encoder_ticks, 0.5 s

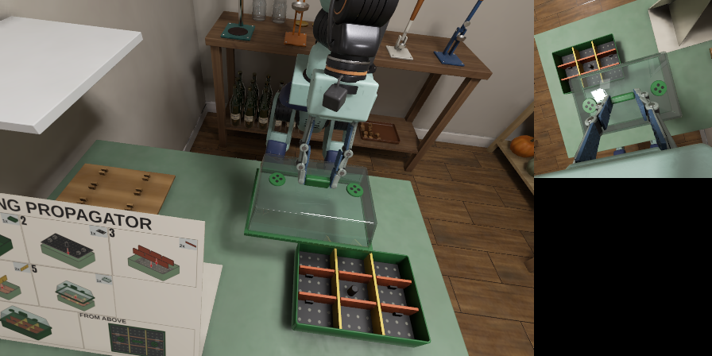R joints 50 18 55 114 -23 41 15, 516 -18 223, 27 1 -96, 4 -100 0, 49. Torso joints 327. Base. Camera 858 -90 584, -65 -5 -76, -16 98 7
2622,2256,2679,3345,1787,2518,2214,49,327,0,0,2048

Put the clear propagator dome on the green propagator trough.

2365,2404,2569,3162,1659,2575,2379,39,327,0,0,2048
